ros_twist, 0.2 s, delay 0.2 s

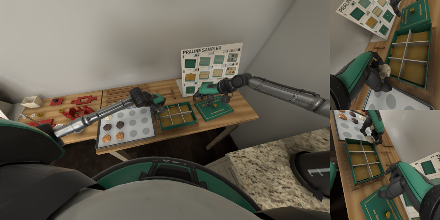R 470 -134 132, -1 0 -100, 44 90 -1, 38, tips 15 11 125, 15 83 126, 6 44 74, -10 40 66, -21 39 59. L 426 95 81, -1 0 -100, -90 44 1, 26, tips 16 -19 107, 17 -75 108, 6 -44 66, -10 -42 59, -21 -41 54. Base. Head 8 56. Camera 73 10 611, 56 8 -83, 14 -99 0

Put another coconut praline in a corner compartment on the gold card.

right_twist: {linear: {x: 0.000, y: 0.000, z: 0.000}, angular: {x: 0.00, y: 0.00, z: 0.00}}
right_gripper: {position: 0.038}
right_thumb: {thumb_x: 0.000, thumb_y: 0.000, thumb_z: 0.000}
right_index: {index_x: 0.000, index_y: 0.000, index_z: 0.000}
right_middle: {middle_x: 0.000, middle_y: 0.000, middle_z: 0.000}
right_ring: {ring_x: 0.000, ring_y: 0.000, ring_z: 0.000}
right_little: {little_x: 0.000, little_y: 0.000, little_z: 0.000}
left_twist: {linear: {x: -0.021, y: -0.105, z: -0.019}, angular: {x: 0.00, y: -0.01, z: -0.05}}
left_gripper: {position: 0.010}
left_thumb: {thumb_x: 0.000, thumb_y: 0.000, thumb_z: 0.000}
left_index: {index_x: 0.000, index_y: 0.000, index_z: 0.000}
left_middle: {middle_x: 0.000, middle_y: 0.000, middle_z: 0.000}
left_ring: {ring_x: 0.000, ring_y: 0.000, ring_z: 0.000}
left_little: {little_x: 0.000, little_y: 0.000, little_z: 0.000}
cmd_vel: {linear: {x: 0.000, y: 0.000}, angular: {z: 0.00}}
head: {pan: 0.00, tilt: 0.00}
